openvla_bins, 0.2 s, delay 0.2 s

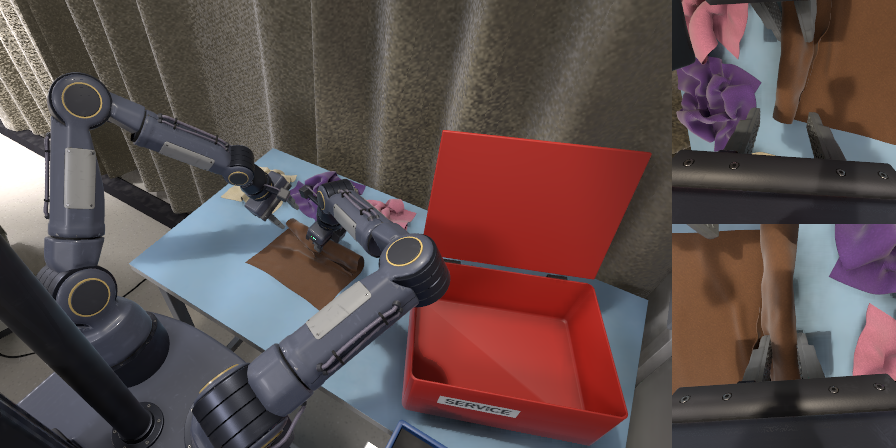R -35 50 1120, -17 49 86, 62 -63 48, 26. L -128 -23 1114, 39 47 79, -57 80 -20, 52. Base. Camera 868, 0 -70 -72

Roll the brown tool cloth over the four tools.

128 128 127 143 136 120 53 133 127 128 111 119 137 120 128 128 128
